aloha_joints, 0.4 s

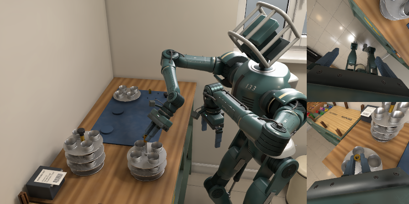R joints 101 25 -106 106 -133 62 82, 564 -18 187, 73 19 -66, 26 -97 1, 17. L joints 109 42 -88 126 110 -93 84, 329 126 234, 0 0 -100, 0 -100 0, 110. Torso joints 415. Base. Camera 839 1053 1021, -24 -83 -51, -95 30 -4
[1.896, 0.736, -1.542, 2.192, 1.912, -1.629, 1.470, 1.00, 1.762, 0.429, -1.843, 1.844, -2.329, 1.085, 1.435, 0.15, 0.415, 0.000, 0.000, 0.000]

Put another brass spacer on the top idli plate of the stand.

[1.898, 0.735, -1.541, 2.191, 1.914, -1.630, 1.470, 1.00, 1.749, 0.419, -1.849, 1.812, -2.283, 1.069, 1.405, 0.00, 0.414, 0.000, 0.000, 0.000]
